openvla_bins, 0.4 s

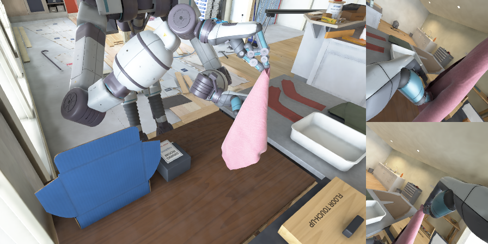R 227 -167 634, 59 76 27, 71 -33 -63, 0, tips 20 52 153, 25 66 155, 9 56 79. L 262 7 798, 32 84 -44, -93 20 -30, 24, tips 22 -28 153, 22 -90 155, 9 -54 93. Base. Camera 736, 3 -79 -61

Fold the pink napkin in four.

128 128 128 128 128 128 0 128 128 128 128 128 128 128 128 128 126 124 126 128 128 128 31 128 125 128 129 131 128 128 128 128 128 128 128
